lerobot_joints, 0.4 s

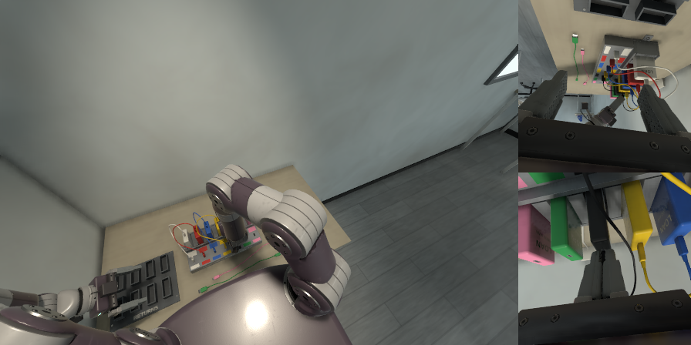R joints -28 32 57 95 25 -49 3, 445 -63 133, 71 1 -71, -1 100 0, 6. L joints 50 30 41 101 -133 -48 -3, 297 281 192, 16 -67 -73, 99 8 13, 94. Torso joints 845. Base. Camera 12 -29 912, 61 -26 -75, -39 -92 0
{"right_j1.pos": -28.2, "right_j2.pos": 32.0, "right_j3.pos": 57.4, "right_j4.pos": 94.8, "right_j5.pos": 25.5, "right_j6.pos": -48.7, "right_j7.pos": 2.8, "right_grip.pos": 6, "left_j1.pos": 49.8, "left_j2.pos": 30.1, "left_j3.pos": 40.5, "left_j4.pos": 101.2, "left_j5.pos": -132.8, "left_j6.pos": -48.3, "left_j7.pos": -2.6, "left_grip.pos": 100, "t1.pos": 844.6, "forward.pos": 0.0, "left.pos": 0.0, "turn_left.pos": 0.0}

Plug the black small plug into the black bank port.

{"right_j1.pos": -28.2, "right_j2.pos": 33.6, "right_j3.pos": 57.4, "right_j4.pos": 93.5, "right_j5.pos": 25.3, "right_j6.pos": -48.1, "right_j7.pos": 3.0, "right_grip.pos": 0, "left_j1.pos": 49.7, "left_j2.pos": 30.2, "left_j3.pos": 40.4, "left_j4.pos": 101.2, "left_j5.pos": -132.9, "left_j6.pos": -48.4, "left_j7.pos": -2.4, "left_grip.pos": 100, "t1.pos": 844.1, "forward.pos": 0.1, "left.pos": 0.1, "turn_left.pos": 0.0}
